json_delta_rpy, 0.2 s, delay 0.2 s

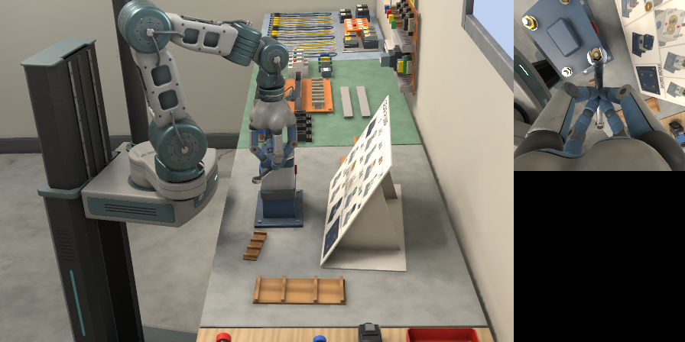R 360 12 994, 0 -1 -100, 47 -88 1, 8, tips 0 -15 158, 12 0 159, 0 13 158, -13 0 158. Base. Camera 767 -1436 1713, -27 86 -44, 96 27 -5

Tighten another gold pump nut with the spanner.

{"arm": {"position": {"x": 0.6, "y": -9.5, "z": 1.5}, "rotation": {"roll": 0.2, "pitch": 0.0, "yaw": 2.4}, "grip": 0.00}}
